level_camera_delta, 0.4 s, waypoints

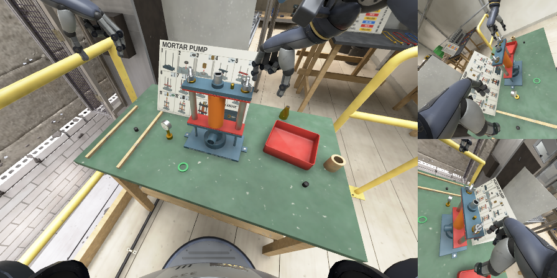R 147 216 364, 0 100 0, -54 0 84, 49, tips 15 3 124, 16 89 126, 6 44 74, -10 40 66, -21 39 60. L -279 170 435, 0 100 0, -94 0 -34, 70, tips 15 -4 125, 24 -89 125, 7 -89 125, -10 -40 66, -21 -39 59. Base. Camera 1263, 0 77 64, 100 0 0

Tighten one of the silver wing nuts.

R451500510500462500501t500500500i499502500m500500500r500500500l500500500 L498501500500500500501t500500500i500499500m500499500r500500500l500499499 B500500500
